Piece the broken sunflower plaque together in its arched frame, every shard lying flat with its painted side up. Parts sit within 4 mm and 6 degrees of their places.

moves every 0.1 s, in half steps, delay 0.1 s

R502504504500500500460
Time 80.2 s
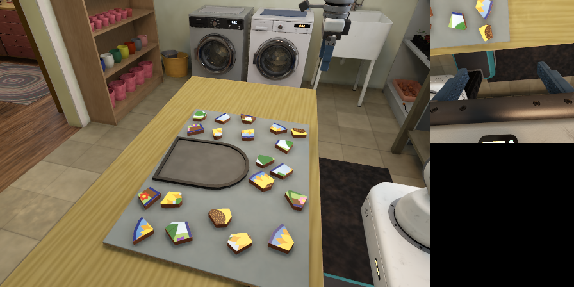C537 R580573448499600500527501596110e613491371

R491504504500498500460
R479510503500496500460
R454522502500492500460
R425534500500488500460
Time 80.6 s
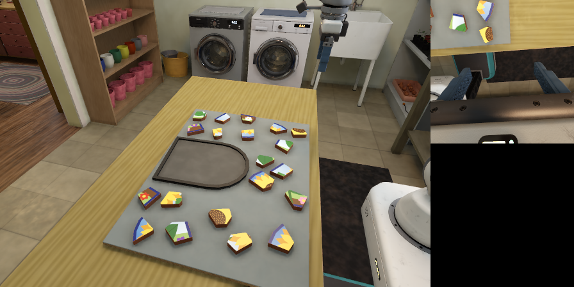C537 R575575448499600500524500597090e611492372

R401544500500484500463
R388548502500482500500
R383552500498480501500
R381552501498480501500
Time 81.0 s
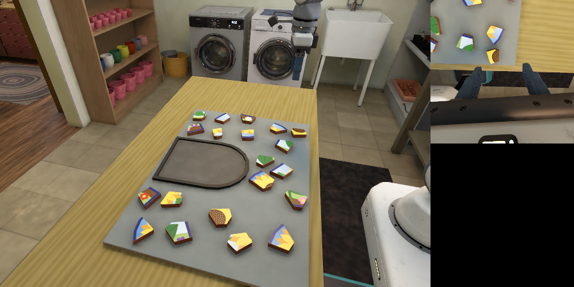C537 R556583447500600500514500599058e604494378

R381552501500480500500
R382552498500480500500
R382552498501480502500
R381552501501480502500
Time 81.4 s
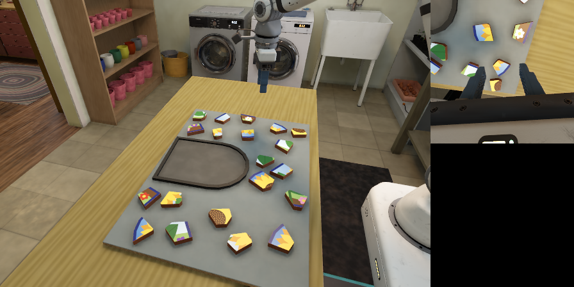C537 R528595446501600499497501600053e586503388

R381552501501480502500
R380552499498480501500
R380552499498480501500
R383554500501478502500
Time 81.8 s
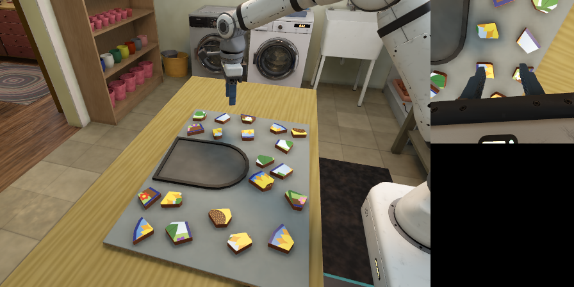C537 R506604446501600499485501599053e574512393

R387552500501480502500
R396546500500482500500
R419536501500486500500
R445526501501492502500
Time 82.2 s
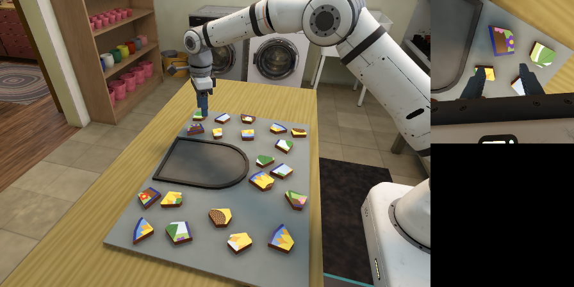C537 R484614445501600499471501596053e558529397

R472512502501496502500
hold
hold
hold
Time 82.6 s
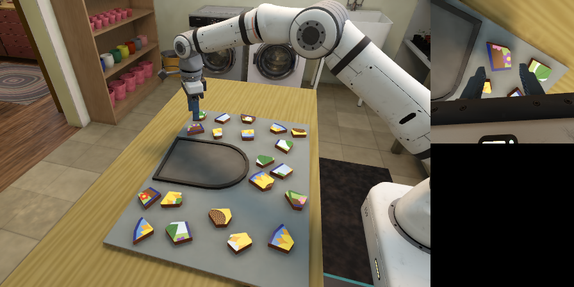C537 R478617444501600500468501595053e553535398

hold
hold
R498504505
R499504507
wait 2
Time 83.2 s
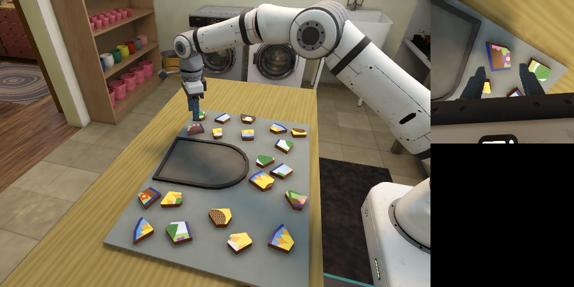C537 R478617445501600500468501595053e553536398

R499506503
R500522500
R503540496
R505550496
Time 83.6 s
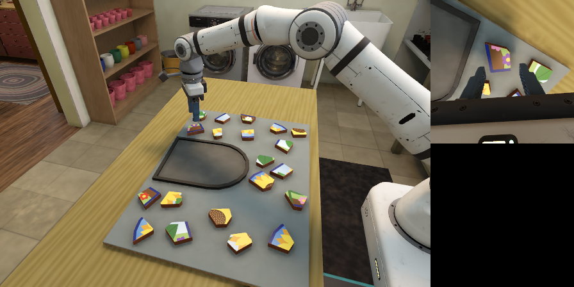C537 R479621445501600500468501595053e552536398

R503548496
R502530499498500501500
hold
R499502503
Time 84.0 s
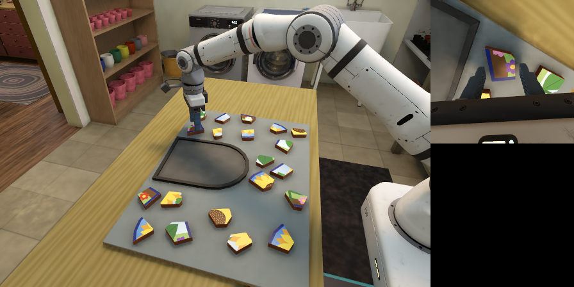C537 R479627444500600499468501595053e552537399

R499502503
hold
hold
R499514503500498500500
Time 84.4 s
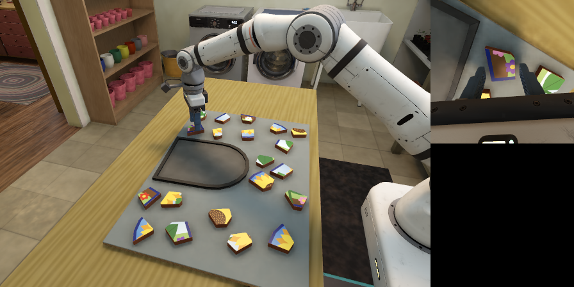C537 R479627444500600499468501595053e552537399

R499526503
R499524503
R499512503500500500487
hold
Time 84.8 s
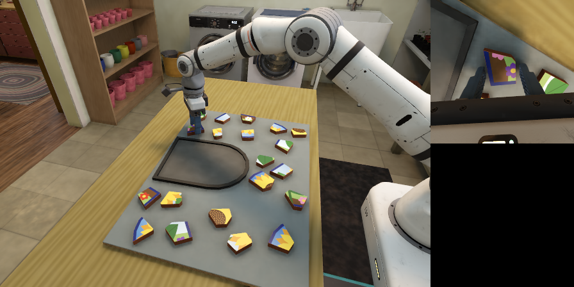C537 R479630444500600499467501594053e551539399

hold
hold
hold
R499494503
R500484500500500500496
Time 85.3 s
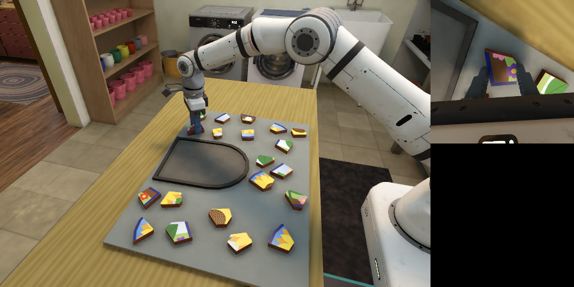C537 R479630444500600499467501594043e551539399

R499474498500504500500
R498472490500514500500
R487474464499544498500
R478478435499574498500
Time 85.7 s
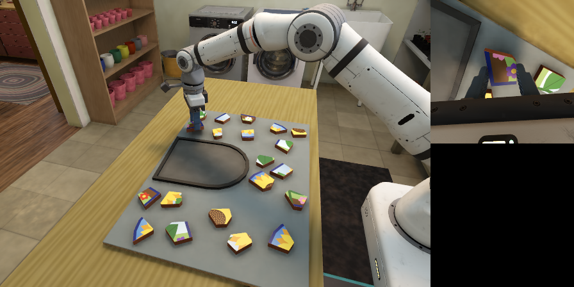C537 R479626443500600499471501596043e552536398

R473486420502590499500
R474490417500594500500
R477496418500596500500
R475500419500596500500
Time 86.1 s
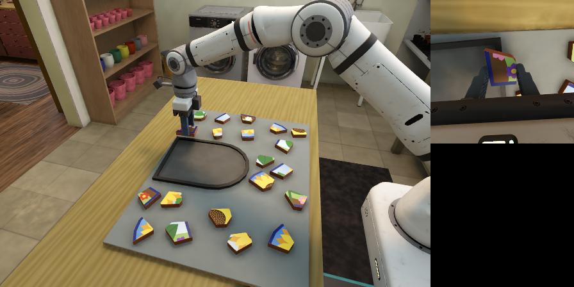C537 R474622425501600499539500592043e550529387

R474504417500596500500
R474506417500596500500
R475508419500596500500
R473510420501594502500
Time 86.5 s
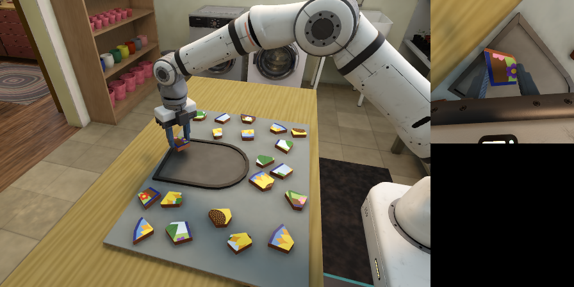C537 R468622407501600500589499546043e548527378

R476510425499588503500
R479512432498580501500
R486510451500558500500
R491510471500536500500
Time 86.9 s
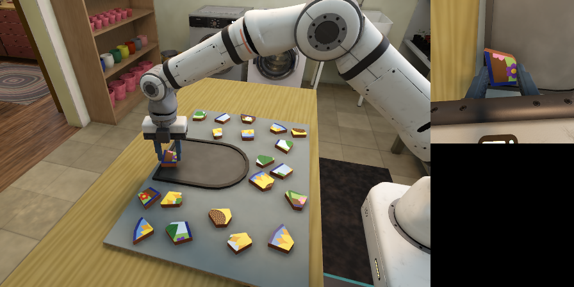C537 R464624391501600500599499486043e545527371

R497506488498516501500
R500504500498506501500
hold
hold
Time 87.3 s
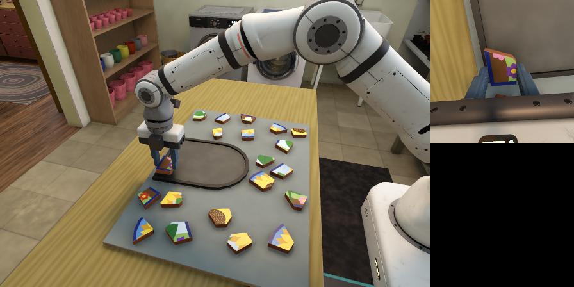C537 R463625389501600499597499475043e545527371

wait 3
R502506504
R502508504
R502510504
R504512503
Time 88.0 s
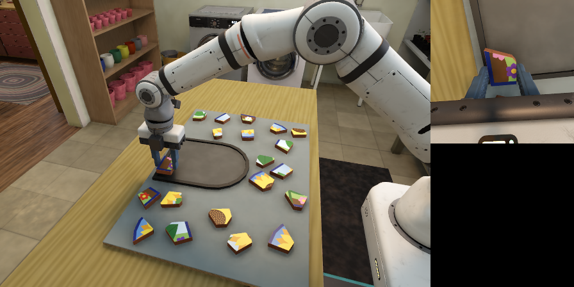C537 R463626389501600499597499475043e545527371

R504512503
R504512503
R502512504
R501512502
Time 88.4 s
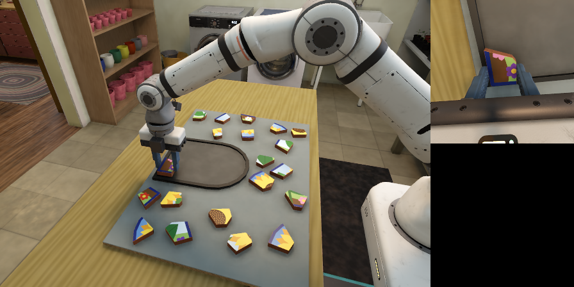C537 R464628389501600499597499475043e545528371

R497510499
R495508498
hold
R501502502
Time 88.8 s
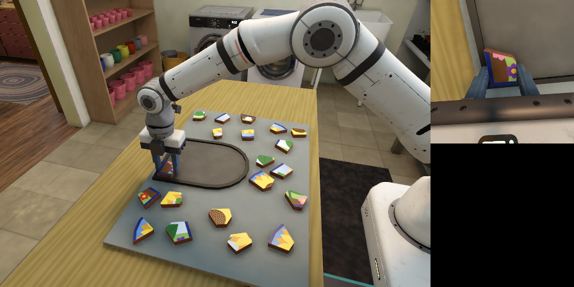C537 R463629389501600499597499476043e544529371

hold
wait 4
R502500504500500500510
R502502504500500500505
hold
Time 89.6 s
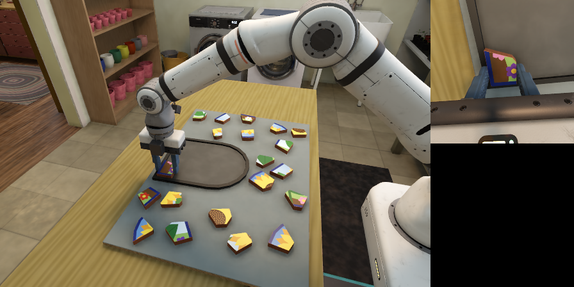C537 R463629389501600499597499475043e544529371

hold
hold
R501498502
R501494502
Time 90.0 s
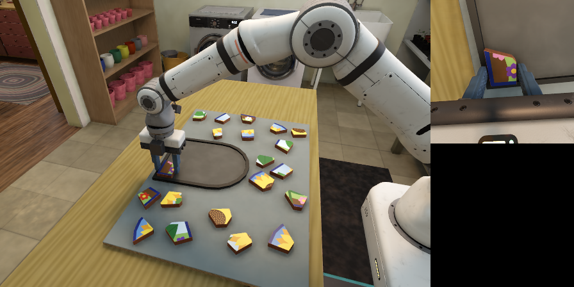C537 R463629389501600499597499475048e544529371

R503484501500498500500
R508474498500494500509
R537470489500484500500
R578474477500468500500
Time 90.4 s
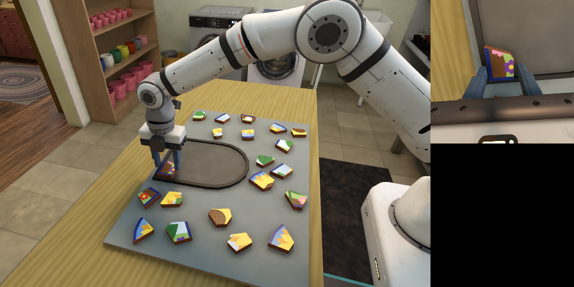C537 R466624388501600500598499481057e547524370

R605482470500456500500
R613488467500450500500
R613496467499450498500
R613500467497450499500
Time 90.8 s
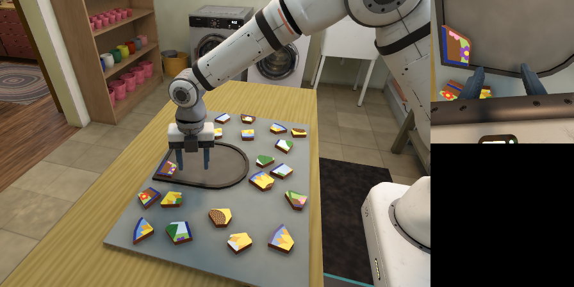C537 R489621381500600500599500515057e563508365

R614502466497452499500
R614502466500452500500
R613504467500452500500
R613506467499450498500
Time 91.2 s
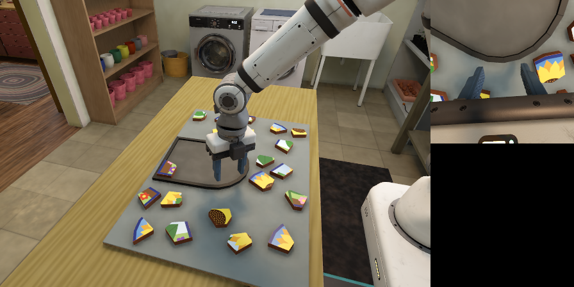C537 R513621373499600500587501548057e579498360

R613512467499450498500
R611516468499452498500
R607520469499454498500
R599522471499456498500
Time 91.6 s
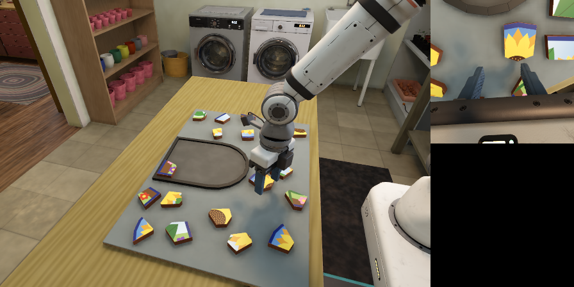C537 R533623366500600500568501573057e590493356

R578522479499466498500
R550520488499478498500
R524514495500488500500
R509508500
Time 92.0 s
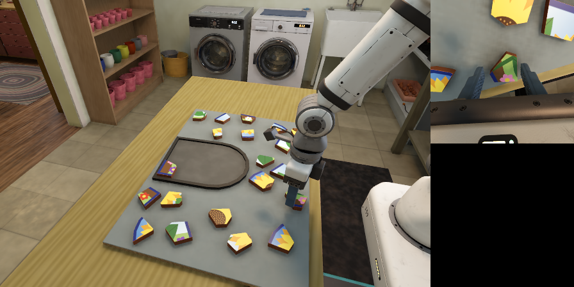C537 R548627362500600500551500586057e599491354

hold
hold
hold
hold
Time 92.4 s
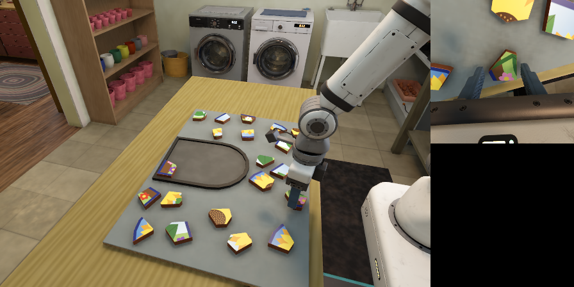C537 R548627362500600500550500587057e599491354

R500512504497502499500
R500520504
R500518504499502498500
R502510504499502498487
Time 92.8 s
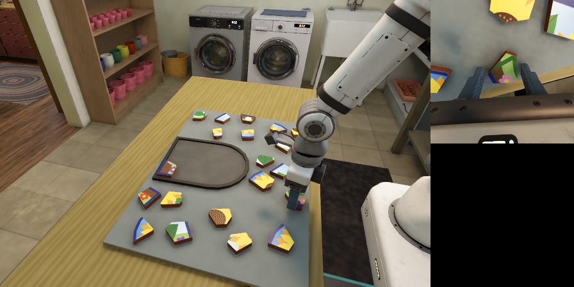C537 R548629362500600499551500586057e596491355

hold
R500504504500500500500
hold
hold
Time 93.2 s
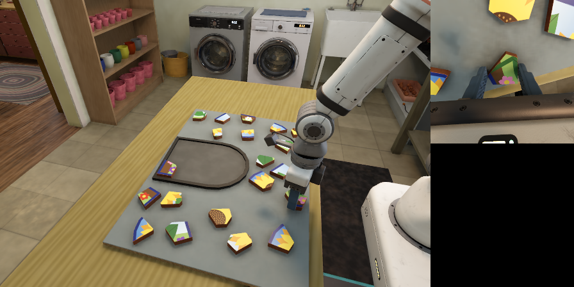C537 R549630362501600499551500586047e596492355

hold
R500500504500500500495
R500494504
R500484504
R496476506498502501500
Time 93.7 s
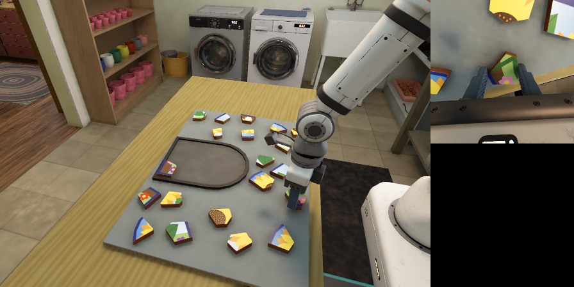C537 R548629362501600500552500586047e596491354

R485474511498508501500
R452476529499528498500
R416480546499548498500
R396488556499558498500
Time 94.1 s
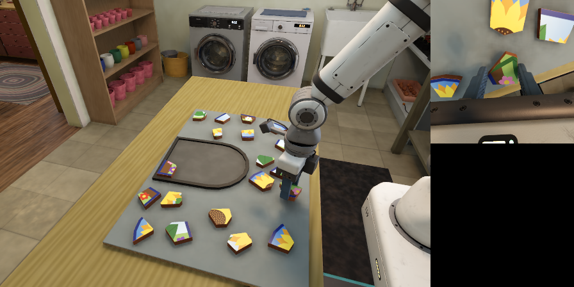C537 R542623365501600499563500578047e599491354

R392494557500560500500
R392498557501560502500
R392500557501560502500
R394502556500560500500
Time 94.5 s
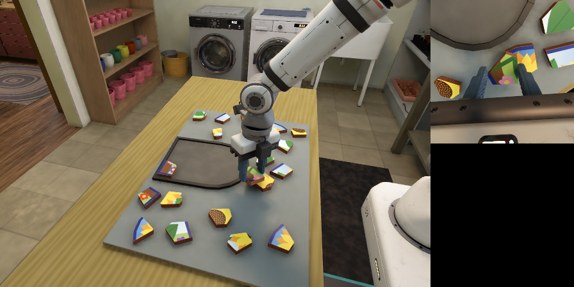C537 R516621378501600499592500539047e580498362

R394502556500560500500
R394504556501560502500
R394504556501560502500
R394506556500560500500
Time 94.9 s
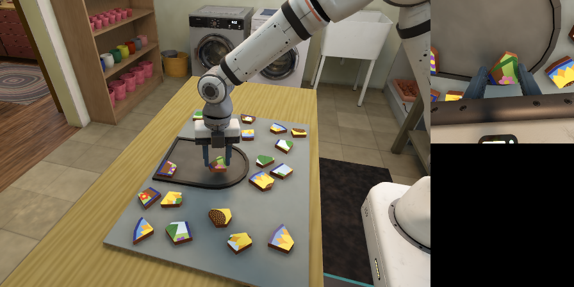C537 R493621389500600499600499496047e565508369

R396510556500558500500
R401512553501556502500
R411512546501550502500
R437510534501536502500
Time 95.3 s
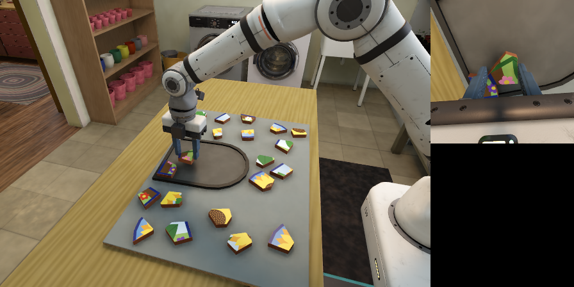C537 R472623400501600499590499457047e551523376

R462510522501522502500
R484504512501510502500
hold
R501502502500500500500
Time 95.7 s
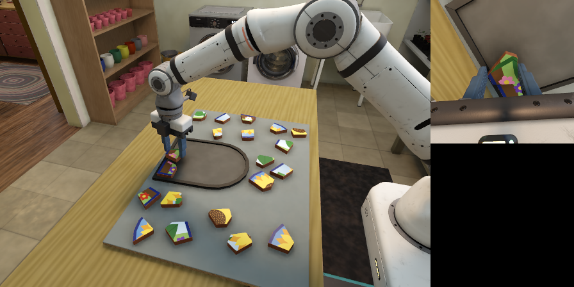C537 R467625402500600499585500448047e547527377

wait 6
R500502500
R500506500
R501510502
R501512502
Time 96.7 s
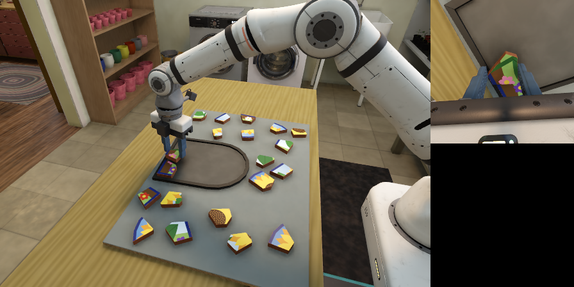C537 R467625402500600499585500448047e547527377

R501512502
R502512499
R503512501
R501510502
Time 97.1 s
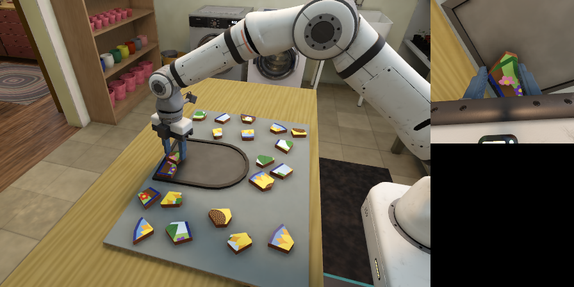C537 R467627402500600499585500448047e547528377

R499510503
R496512502
R496510502
hold
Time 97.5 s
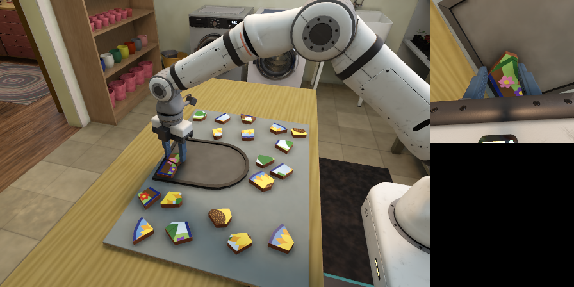C537 R467629402500600499585500448047e546529378

hold
hold
R501502502500500500510
R501502502500500500505
hold
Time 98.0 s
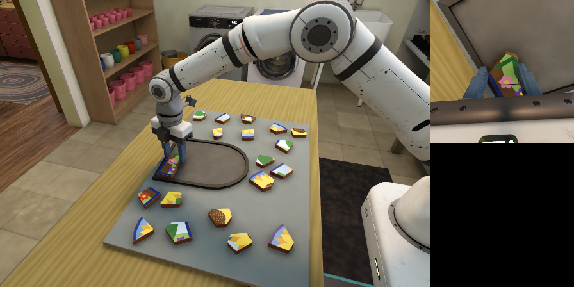C537 R467629402500600499585500448047e546529378

hold
R501500502
R501494502
R502486504
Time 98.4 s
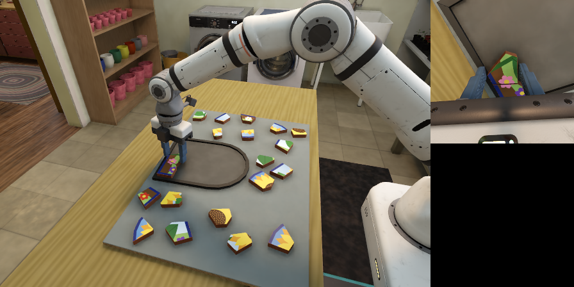C537 R467629402500600499585500448052e546529377

R506476508500504500500
R524472524500516500496
R552474550499532498500
R573480572499544498500
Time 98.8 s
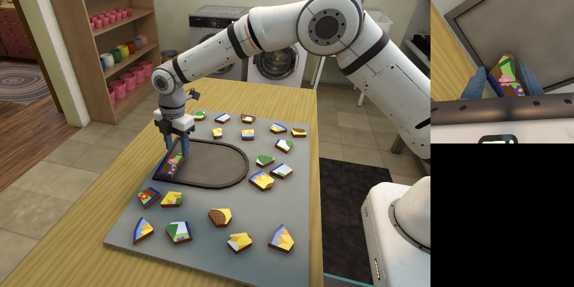C537 R472623407500600499578500438048e551524379

R581488579500548500500
R581494579500550500500
R581498579500550500500
R579502580500550500500
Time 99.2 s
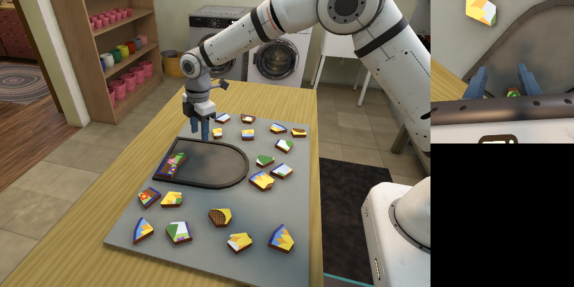C537 R487621421500600499555499417048e558519384

R581504579500550500500
R581504579499550498500
R579506580499550498500
R579512578499550498500
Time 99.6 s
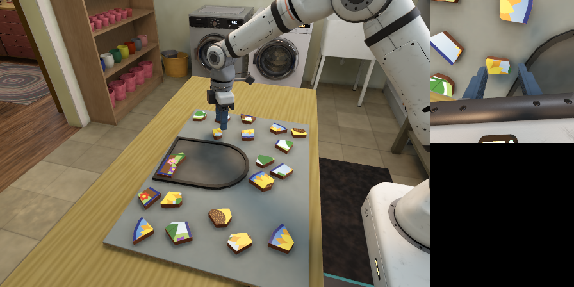C537 R504621437500600499521499402048e567516391

R580518577500550500500
R578522576502548499500
R571524571502544499500
R556522558500536500500
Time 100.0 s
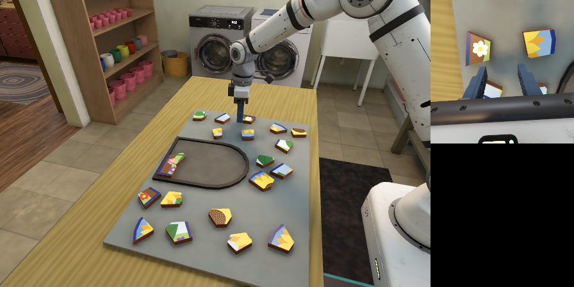C537 R522625455500600499482499402048e575517401

R538520539499524498500
R521514521499512498500
hold
hold
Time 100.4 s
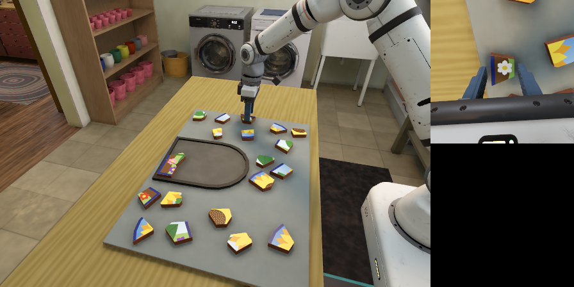C537 R528627460500600499470499405048e577519405

R499502503
hold
hold
R499514503500502500500
R498522501
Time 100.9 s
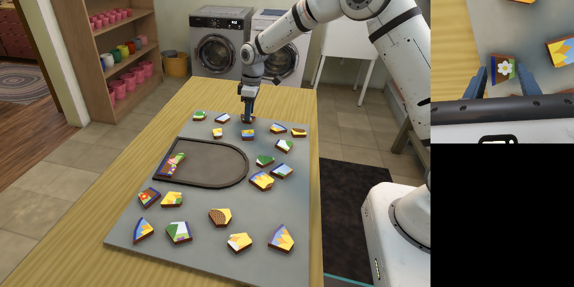C537 R528628460500600499470499405048e577519405

R498520501
R497510504500500500488
hold
hold
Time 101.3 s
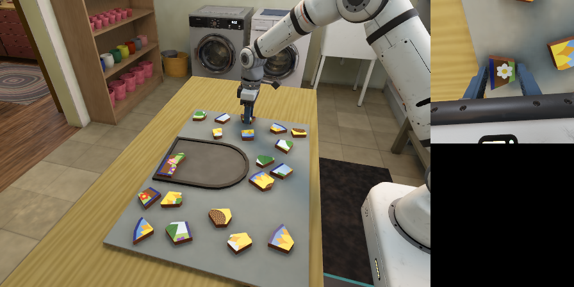C537 R528630460500600499470499405043e576520406

hold
R501502502
R501494502500500500495
R499484503
R496474500500496500500
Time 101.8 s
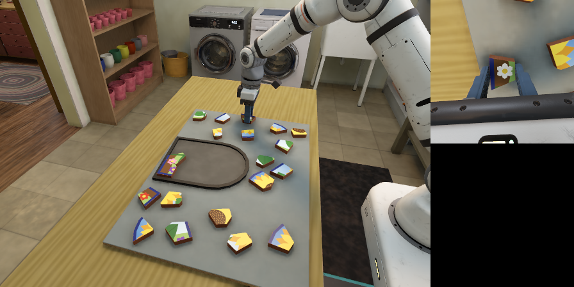C537 R528629460500600499470499405039e577519405

R485470492500488500500
R457474469500464500500
R426480446500440500500
R409486434500426500500
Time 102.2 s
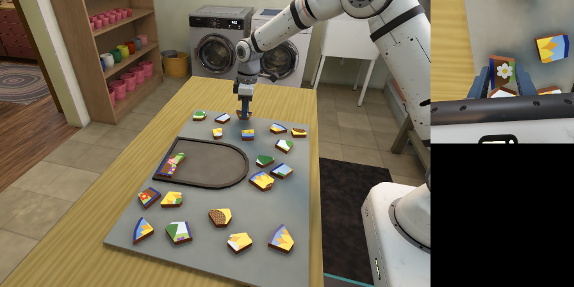C537 R522623455500600499487499401039e576518402

R408490431500424500500
R410496430498424501500
R408500431498424501500
R408504431498424501500
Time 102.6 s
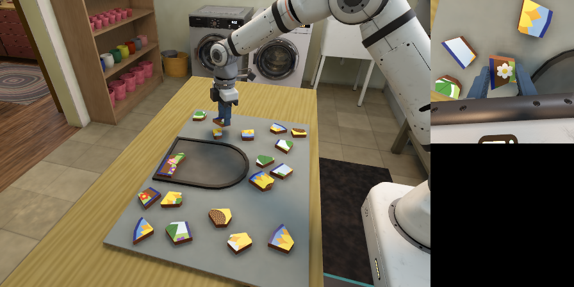C537 R500621438500600499548499412039e565519393

R408506431500422500500
R408508431500422500500
R410510430498424501500
R415512436499430503500
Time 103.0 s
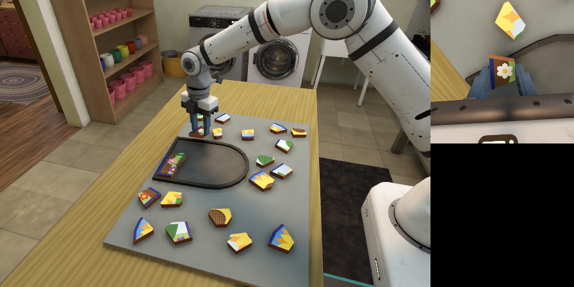C537 R480622422501600499588499452039e554524387

R424512443499438503500
R446512459500454500500
R467510476500472500500
R485506492498488501500
